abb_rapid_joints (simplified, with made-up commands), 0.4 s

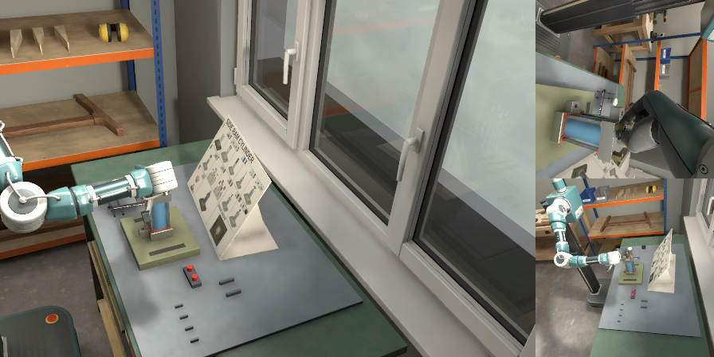R joints 18 51 -19 85 106 -90 -147, 469 -239 1000, 44 52 -73, -76 65 0, 0, tips 15 36 124, 16 57 125, 6 44 66, -9 40 58, -21 40 53. Torso joints 867. Base. Camera 209 -1514 1920, 37 74 -56, 91 -41 6
MoveAbsJ [18.2,50.5,-18.5,85.3,106.5,-90.0,-146.5], v10, fine, tool0;
g_MoveTo 0.0;
Set_thumb [15.1,36.0,123.9];
Set_index [16.2,56.9,125.3];
Set_middle [6.4,43.9,65.9];
Set_ring [-9.4,40.1,58.4];
Set_little [-21.3,40.2,52.9];
Set_torso [867.5];
Set_base [0.0,0.0,0.0];

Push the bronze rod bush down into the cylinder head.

MoveAbsJ [9.5,52.7,-13.2,93.1,106.0,-78.3,-137.7], v100, fine, tool0;
Set_thumb [20.9,77.1,99.5];
Set_index [25.1,16.1,97.5];
Set_middle [6.3,43.9,63.3];
Set_ring [-10.4,41.1,56.9];
Set_little [-21.2,41.0,51.2];
Set_base [0.0,0.1,0.0];
